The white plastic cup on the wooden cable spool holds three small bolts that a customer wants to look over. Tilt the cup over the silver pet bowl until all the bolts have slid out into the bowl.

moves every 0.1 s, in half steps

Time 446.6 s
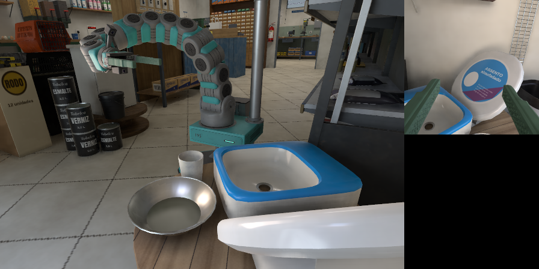C522 R462513412581507441441499419080e432487503

R502498500
R504506502502500504500
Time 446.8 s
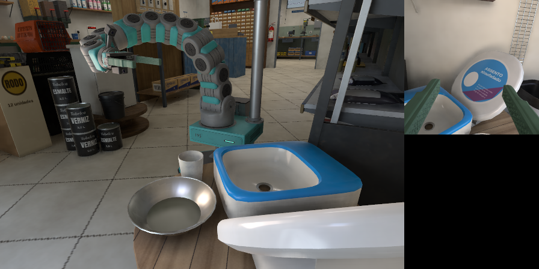C522 R462514412581507441441499419080e432487503

R506522506506500510500
R508540510511500516500
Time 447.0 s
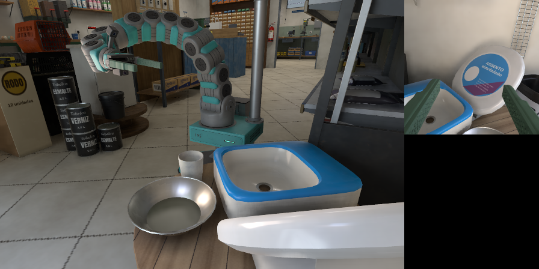C522 R462517413580513442441499419080e432486503

R512558512517500523500
R513572517519500527500
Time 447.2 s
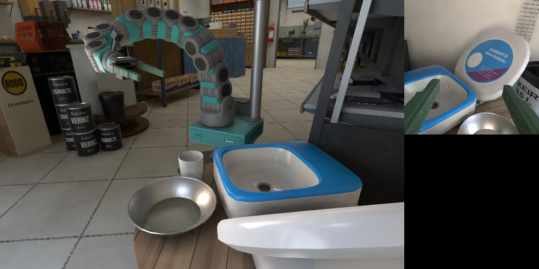C522 R464524414579524443442499419080e434483503

R513582519521500529500
R513588521521500529500
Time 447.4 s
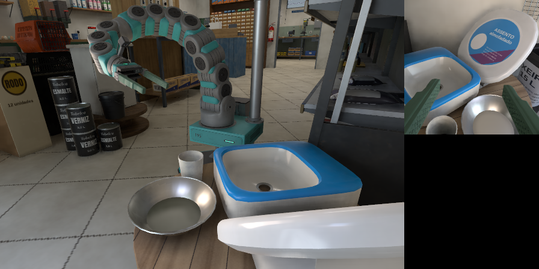C522 R465534416576536445442499419080e436480502

R515594523521500527500
R515596525519500525500
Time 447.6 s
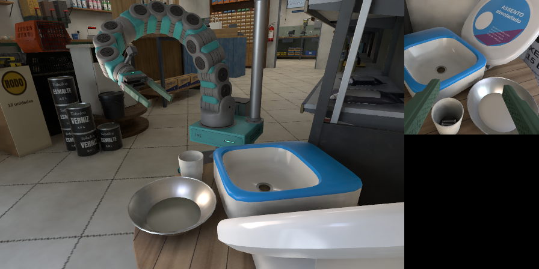C522 R467544418572547448441500419080e438479501

R515598525517500525500
R515596527517498525500
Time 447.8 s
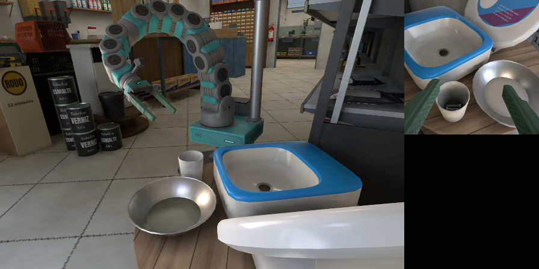C522 R469556421567556452442500419080e440479500

R515594527515498523500
R517594525515498521500
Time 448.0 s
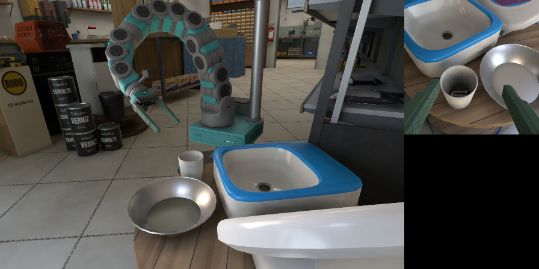C522 R471566424563563455442500418080e441480497

R517592523515500521500
R519580517513500519500
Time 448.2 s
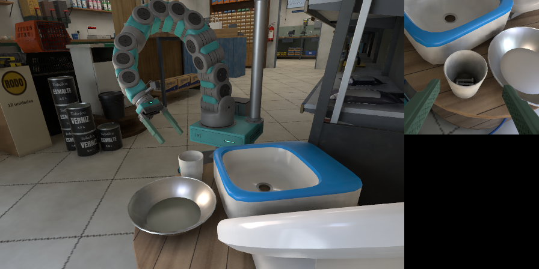C522 R472574425560568458443500418080e442481494

R516558509509498514500
R512534504506498510500
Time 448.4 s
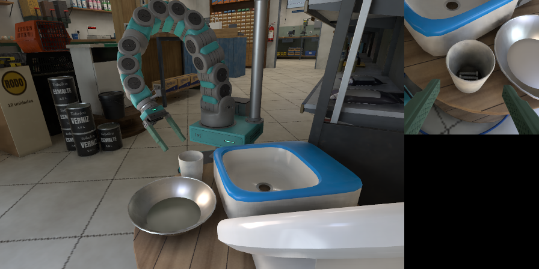C522 R475582426556573462444500417080e443483491

hold
hold
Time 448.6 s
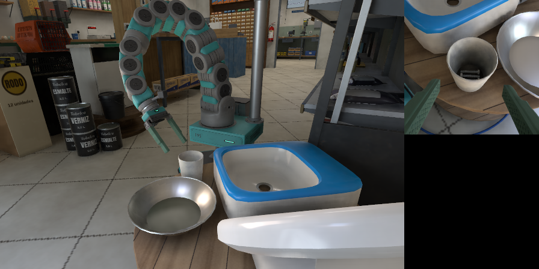C522 R475583427555574462443500418080e444483490

hold
R500500500
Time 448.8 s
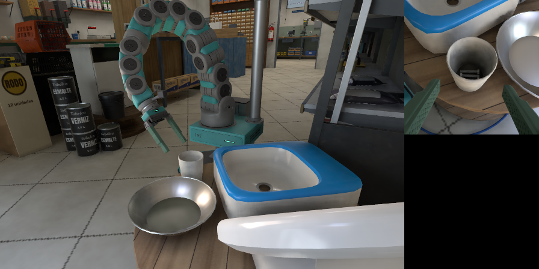C522 R475583426555574462443500418080e444483490

hold
R502504500
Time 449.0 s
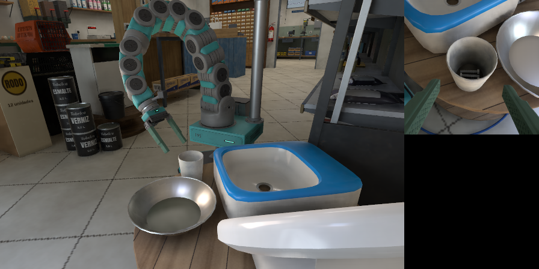C522 R475583426555574462443500418080e444483490

R510522494
R520542489
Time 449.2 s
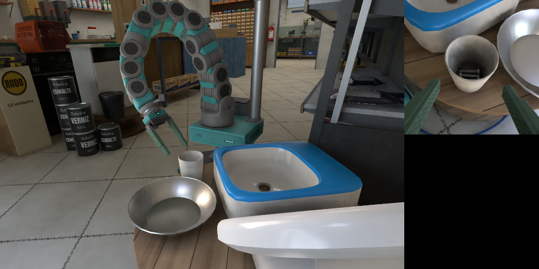C522 R476587425555574462443500418080e443484489

R531554483
R537556479
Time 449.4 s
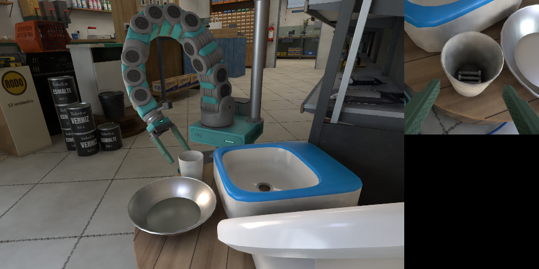C522 R479593423555574462444500417080e441489485

R537550481
R529542481
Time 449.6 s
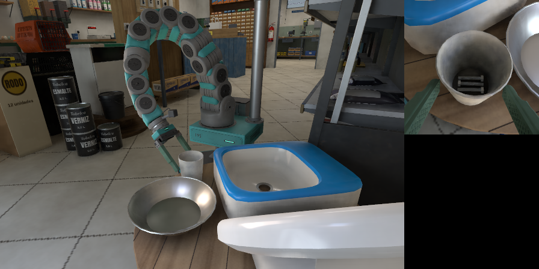C522 R483599421556574462444500417080e440495482

R525530485
R519524487
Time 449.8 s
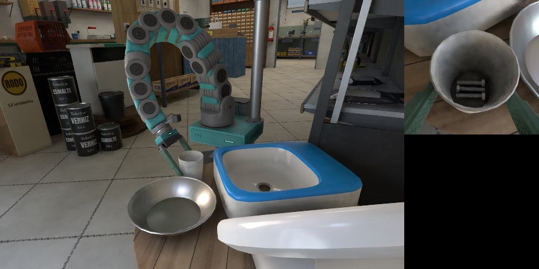C522 R486602419555574462444500417080e440498479

R516520491
R514516493
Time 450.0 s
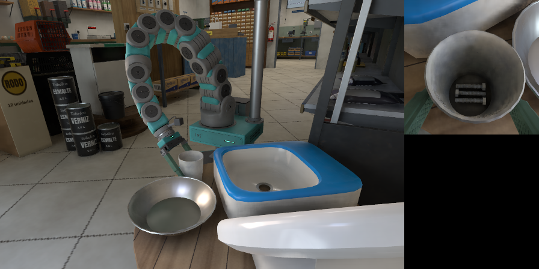C522 R488604418555574462444500417080e439501477

R510512494
R506508496
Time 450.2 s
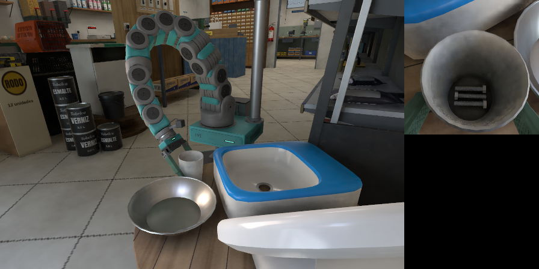C522 R488606417555574462443500418080e439502476

hold
hold
R500498500500500500496
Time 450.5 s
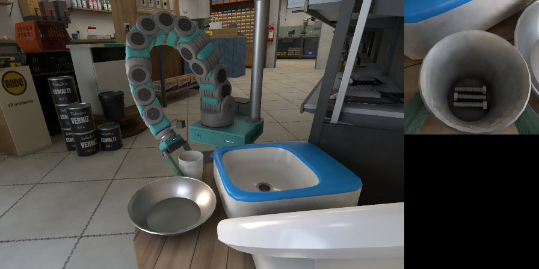C522 R489606417555574462443500418080e439503475

hold
hold
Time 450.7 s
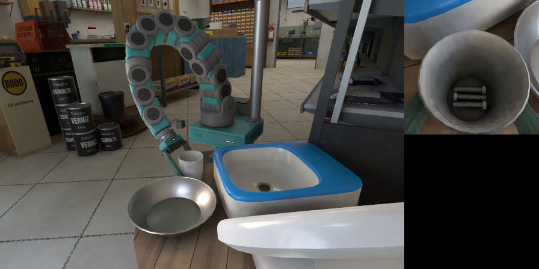C522 R489606417555574462443500418080e439502475

hold
R502498502500500500496
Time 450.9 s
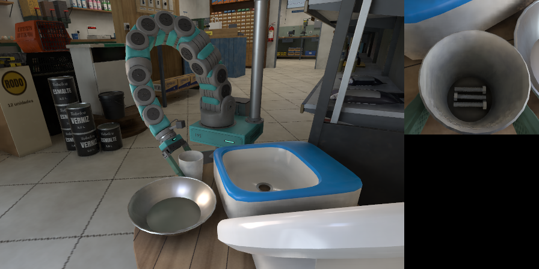C522 R489606417555575462443500418076e439502475

hold
R500498500500500500496
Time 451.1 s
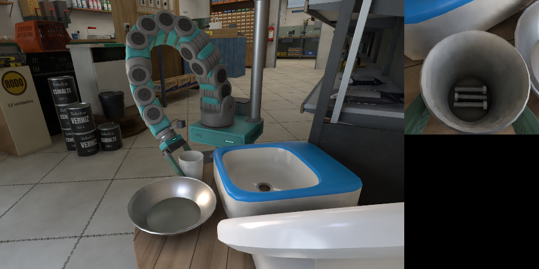C522 R489606417555575462443500418074e439502475

hold
R500500500500500500496
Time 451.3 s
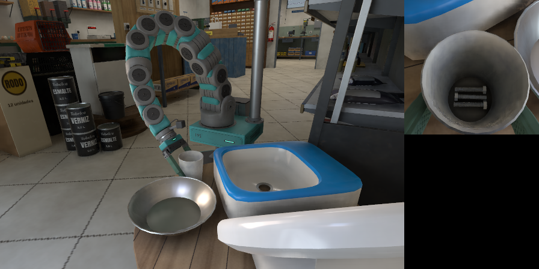C522 R489606417555575462443500418072e439502475

hold
R500500502500500500506
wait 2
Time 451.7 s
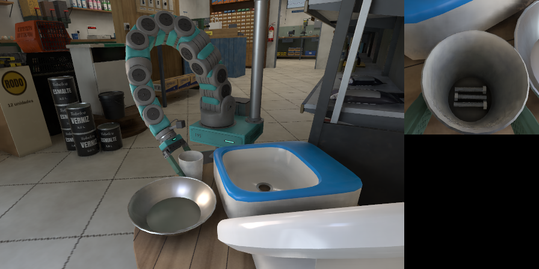C522 R489606417555574462443500418072e439502475

R500480500500500500506
R500456498
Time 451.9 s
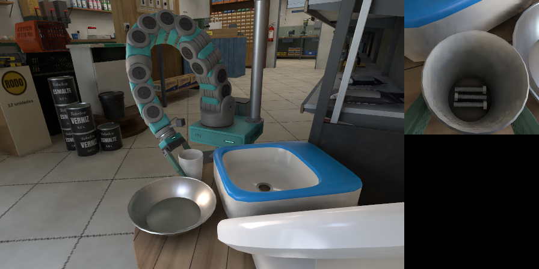C522 R489603417555575462443500418072e440501476

R500432494500502498500
R501418484502504496500
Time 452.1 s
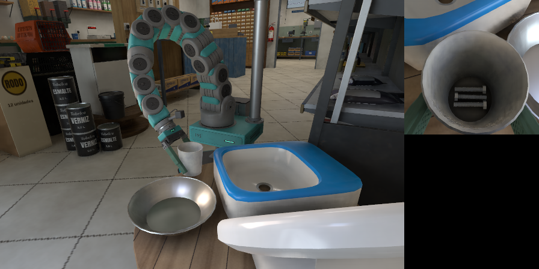C522 R489597417555575462443500418072e443494477

R499422464506506490500e529446483
R496436442511508484500e514468456
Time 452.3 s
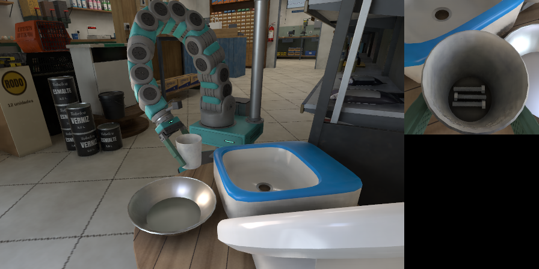C522 R488587411557574464441506420072e448487475

R497458424515512479500e502492434
R495478412517514479500e495512420
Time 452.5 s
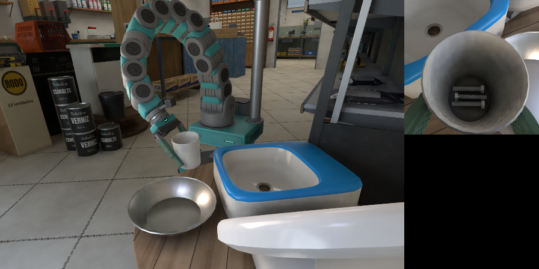C522 R488583403561572466438517423072e449485468

R497492408517516477500e493526414
R497498408517518477500
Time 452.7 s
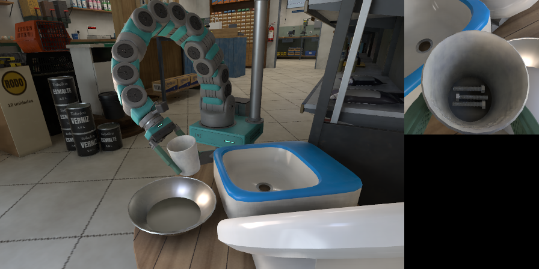C522 R487583392565569468436527428072e448487457

R495502410517518479500
R495500412515516479500
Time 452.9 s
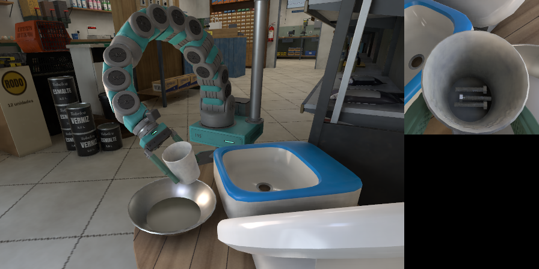C522 R487583382569566469435537434072e448491448

R495500428511514482500
R498500448509510486500
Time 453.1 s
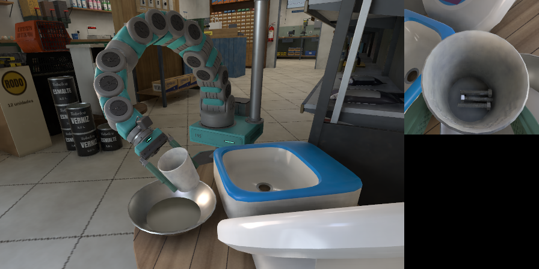C522 R486583377571563469434543438072e448495440

R499500472
hold
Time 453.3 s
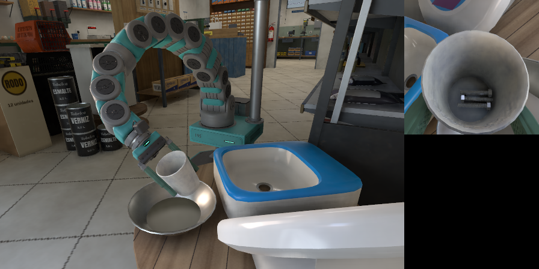C522 R487583373572562469435546440072e447497437

hold
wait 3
R498496502
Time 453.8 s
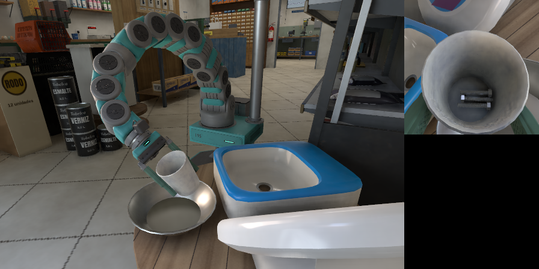C522 R486583373572562468434546440072e447497437

hold
R498496502
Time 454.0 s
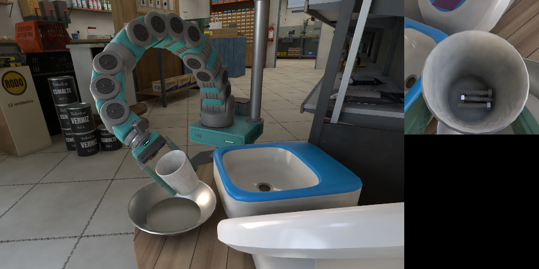C522 R486583373572562468434546440072e447497438

hold
hold
hold
